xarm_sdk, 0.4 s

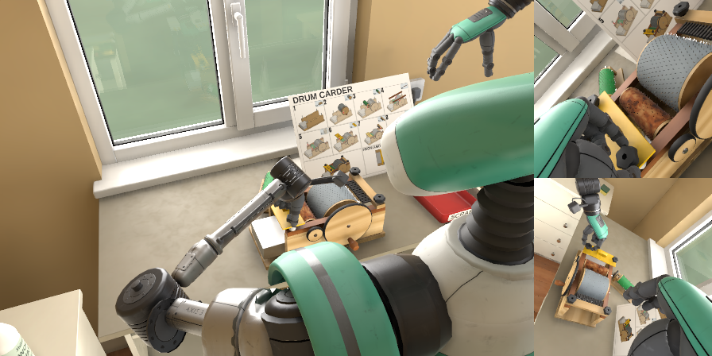R 477 -335 1281, -1 1 -100, 28 96 1, 96, tips 15 -12 123, 21 106 124, 4 106 125, -13 107 122, -28 104 102. L 474 71 995, 0 1 -100, -97 26 0, 12, tips 15 -29 125, 15 -67 126, 7 -45 71, -10 -40 64, -21 -39 58. Base. Camera -216 330 1655, 77 -23 -59, -32 -95 -5
right.set_servo_cartesian([477.2, -334.9, 1280.5, 179.5, -0.5, 163.7])
right.set_gripper_position(850)
right.move_thumb(14.9, -12.1, 123.1)
right.move_index(21.1, 105.7, 124.2)
right.move_middle(4.0, 106.3, 125.3)
right.move_ring(-12.5, 106.7, 121.6)
right.move_little(-28.2, 104.4, 102.2)
left.set_servo_cartesian([473.6, 70.8, 995.4, -179.9, 0.6, -105.0])
left.set_gripper_position(109)
left.move_thumb(15.4, -28.5, 124.8)
left.move_index(14.9, -67.1, 125.6)
left.move_middle(6.6, -44.6, 71.1)
left.move_ring(-10.0, -40.5, 64.2)
left.move_little(-21.2, -39.3, 58.1)
base.move(0.0, 0.0, 0.0)

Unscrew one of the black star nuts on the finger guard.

right.set_servo_cartesian([477.3, -335.2, 1280.4, 179.5, -0.5, 163.7])
right.move_thumb(14.9, -12.0, 123.1)
left.set_servo_cartesian([473.3, 70.4, 995.2, -180.0, 0.6, -105.0])
left.set_gripper_position(142)
left.move_thumb(3.7, -26.8, 124.7)
left.move_index(26.6, -68.5, 125.5)
left.move_middle(6.6, -44.5, 71.2)
left.move_ring(-10.1, -40.5, 63.8)
left.move_little(-20.8, -39.4, 58.1)
